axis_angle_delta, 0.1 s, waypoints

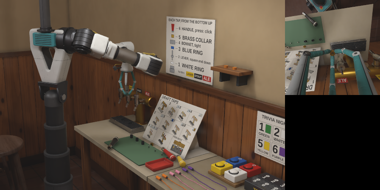R 507 -185 272, -1 0 -100, 93 36 0, 14, tips 0 -14 200, 12 7 200, -11 6 200. Base. Camera -1595 -1310 882, 87 42 -25, 43 -90 0

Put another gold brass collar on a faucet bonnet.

position: 10.0 5.3 3.1; rotation: 0.02 0.02 1.00 3.0; gripper: 0.0; thumb: 0.0 0.4 -0.1; index: -0.6 -0.4 -0.2; middle: 0.6 -0.2 -0.2
base: 0.0 0.0 0.0
